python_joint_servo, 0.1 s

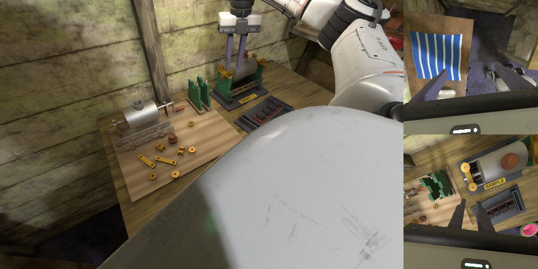R joints 100 70 -89 64 -91 102 37, 461 -575 209, -1 0 -100, -67 -74 1, 28. L joints -34 128 37 86 121 -89 19, 466 397 295, 0 0 -100, 0 -100 0, 128. Torso joints 383. Base. Head -46 50. Camera 123 -55 528, 45 -46 -77, -72 -70 0
right.servo_j([1.754, 1.224, -1.558, 1.126, -1.596, 1.772, 0.639])
right.gripper.move(0.028)
left.servo_j([-0.591, 2.239, 0.653, 1.498, 2.113, -1.561, 0.325])
left.gripper.move(0.128)
torso.move(0.383)
base.move(0.000, 0.000, 0.000)
head.move(-0.802, 0.874)

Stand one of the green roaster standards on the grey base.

right.servo_j([1.745, 1.125, -1.548, 1.050, -1.591, 1.766, 0.507])
